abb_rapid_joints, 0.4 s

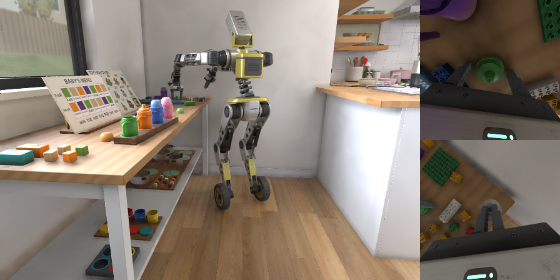R joints 78 7 -83 71 54 -65 45, 600 58 917, 53 23 -82, 40 -92 0, 10. L joints 91 37 -121 54 110 -66 32, 560 352 815, 0 0 -100, 34 -94 0, 80. Torso joints 391. Base. Camera -1692 979 1061, 89 -37 -26, -39 -92 0
T_ROB_R: MoveAbsJ [78.4,6.8,-83.3,70.5,53.7,-64.7,44.7], vmax, fine, tool0;
T_ROB_R: g_MoveTo 9.8;
T_ROB_L: MoveAbsJ [90.5,37.5,-121.2,54.1,109.7,-65.6,32.3], vmax, fine, tool0;
T_ROB_L: g_MoveTo 80.4;
Set_torso [390.8];
Set_base [0.0,0.0,0.0];

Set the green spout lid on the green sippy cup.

T_ROB_R: g_MoveTo 0.0;
T_ROB_L: MoveAbsJ [90.5,37.4,-121.2,54.0,109.7,-65.7,32.2], vmax, fine, tool0;
T_ROB_L: g_MoveTo 51.4;
